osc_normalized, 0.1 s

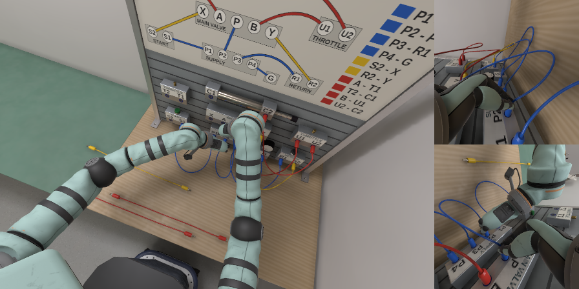R 674 -98 196, 54 -30 -78, 2 94 -34, 0, tips 13 35 105, 15 41 105, 5 38 53. L 673 -74 88, 57 -7 -82, -3 99 -10, 0, tips 11 -35 105, 15 -43 105, 5 -38 53. Base. Camera 255 -115 809, 50 8 -86, 33 -94 11

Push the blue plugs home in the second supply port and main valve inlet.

[-0.007, 0.001, -0.002, 0.000, 0.000, 0.000, 1.00, -0.010, -0.087, 0.037, -0.016, 0.088, 0.044, 0.000, 0.000, 0.016, -0.011, 0.001, -0.005, 0.000, 0.000, 0.000, 1.00, -0.007, 0.097, 0.040, -0.016, -0.088, 0.044, 0.000, 0.006, 0.019, 0.003, 0.000, 0.000]
